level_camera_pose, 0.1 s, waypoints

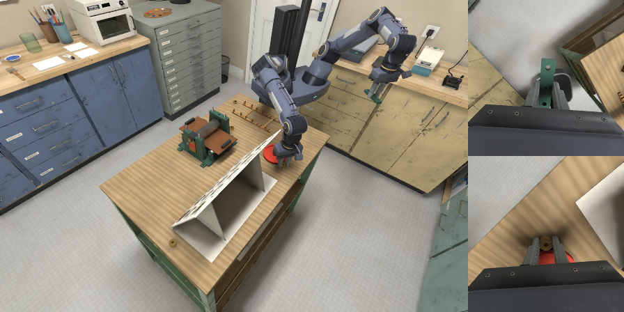R 245 762 646, 0 100 0, -96 0 -28, 24. L 661 559 907, 0 100 0, -98 0 -19, 23. Base. Camera 777, 3 74 67, 100 -4 0
R561690412500600500404500472024 L665640477500600500402500481023 B500500500

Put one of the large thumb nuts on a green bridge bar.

R563687410500600500404500471013 L665640477500600500402500481014
